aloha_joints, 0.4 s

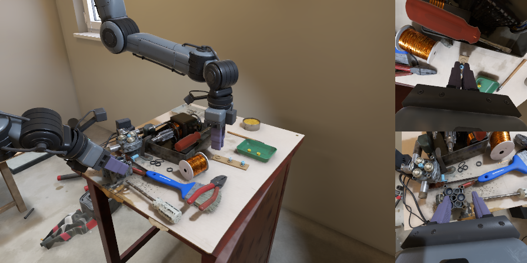R joints -16 -10 -6 84 -53 -50 145, 283 58 55, 5 67 -74, 100 -8 0, 50. L joints 4 4 10 80 -26 -83 25, 442 302 57, 0 0 -100, -15 99 0, 9. Torso joints 628. Base. Camera 768 -255 440, -51 72 -47, 81 59 1
[0.068, 0.065, 0.167, 1.388, -0.461, -1.452, 0.434, 0.10, -0.271, -0.168, -0.104, 1.470, -0.933, -0.880, 2.530, 0.53, 0.628, 0.000, 0.000, 0.000]

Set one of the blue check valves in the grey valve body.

[0.006, 0.012, 0.147, 1.543, -0.444, -1.545, 0.485, 0.00, -0.288, -0.143, -0.251, 1.544, -0.701, -1.024, 2.498, 0.53, 0.628, 0.000, 0.000, 0.000]
